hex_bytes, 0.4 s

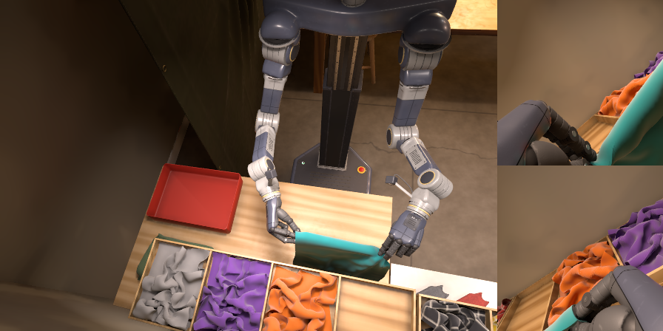R -12 980 250, 79 28 -55, -57 0 -82, 0, tips 13 42 125, 25 48 125, 6 50 126, -10 43 56, -22 42 51. L 223 996 196, -40 75 -52, 45 66 60, 0, tips 14 -40 125, 24 -49 125, 6 -48 125, -10 -43 56, -22 -42 51. Base. Camera 1436, -15 88 45, 99 16 0

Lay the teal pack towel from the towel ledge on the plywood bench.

6085B77A38447827F3FFF8008008008008008008008008008008008008008008008FEAC97E77837FB7D6FFF800800800800800800800800800800800800800800800800800800
